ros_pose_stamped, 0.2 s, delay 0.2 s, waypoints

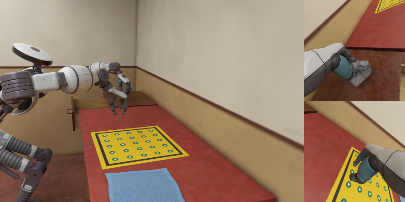R 721 -292 927, 0 0 -100, 99 15 0, 17, tips 21 31 153, 23 84 155, 8 54 93. L 799 409 886, 0 0 -100, -80 60 0, 12, tips 20 -43 152, 30 -75 154, 6 -76 154. Base. Camera 655 -1689 1379, 18 95 -26, 98 -18 4
right_pose: {position: {x: 0.7214, y: -0.2917, z: 0.9272}, orientation: {x: 0.653, y: 0.758, z: 0.001, w: 0.000}}
right_gripper: {position: 0.0173}
right_thumb: {thumb_x: 0.0213, thumb_y: 0.0313, thumb_z: 0.1533}
right_index: {index_x: 0.0229, index_y: 0.0844, index_z: 0.1547}
right_middle: {middle_x: 0.0081, middle_y: 0.0537, middle_z: 0.0927}
left_pose: {position: {x: 0.7994, y: 0.4085, z: 0.8857}, orientation: {x: -0.448, y: 0.894, z: 0.002, w: 0.000}}
left_gripper: {position: 0.0118}
left_thumb: {thumb_x: 0.0198, thumb_y: -0.0432, thumb_z: 0.1520}
left_index: {index_x: 0.0298, index_y: -0.0750, index_z: 0.1540}
left_middle: {middle_x: 0.0055, middle_y: -0.0757, middle_z: 0.1538}
base: {forward: 0.0000, left: 0.0000, turn_left: 0.000}

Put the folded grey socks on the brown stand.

right_pose: {position: {x: 0.7213, y: -0.2917, z: 0.9271}, orientation: {x: 0.653, y: 0.758, z: 0.002, w: 0.000}}
right_gripper: {position: 0.0178}
right_thumb: {thumb_x: 0.0211, thumb_y: 0.0314, thumb_z: 0.1526}
right_index: {index_x: 0.0228, index_y: 0.0849, index_z: 0.1546}
right_middle: {middle_x: 0.0080, middle_y: 0.0539, middle_z: 0.0929}
left_pose: {position: {x: 0.8272, y: 0.3871, z: 0.8414}, orientation: {x: -0.448, y: 0.893, z: 0.034, w: -0.018}}
left_gripper: {position: 0.0005}
left_thumb: {thumb_x: 0.0226, thumb_y: -0.0513, thumb_z: 0.1499}
left_index: {index_x: 0.0295, index_y: -0.0690, index_z: 0.1520}
left_middle: {middle_x: 0.0057, middle_y: -0.0722, middle_z: 0.1523}
base: {forward: 0.0003, left: -0.0001, turn_left: 0.000}
